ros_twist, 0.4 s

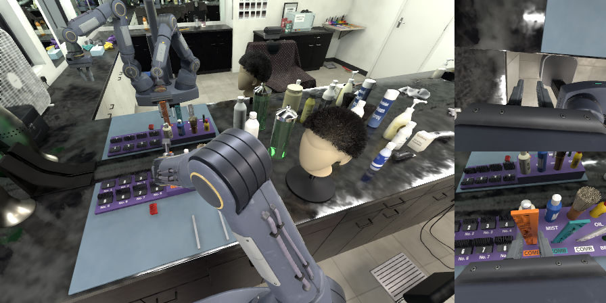R 596 33 129, 70 0 -71, 0 -100 0, 27. L 263 419 242, 0 0 -100, 0 -100 0, 25. Base. Camera 52 -23 682, 71 -22 -67, -29 -96 0

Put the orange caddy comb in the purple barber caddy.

right_twist: {linear: {x: -0.006, y: -0.002, z: -0.005}, angular: {x: 0.00, y: 0.00, z: 0.00}}
right_gripper: {position: 0.023}
left_twist: {linear: {x: 0.000, y: 0.000, z: 0.000}, angular: {x: 0.00, y: 0.00, z: 0.00}}
left_gripper: {position: 0.025}
cmd_vel: {linear: {x: 0.000, y: 0.000}, angular: {z: 0.000}}
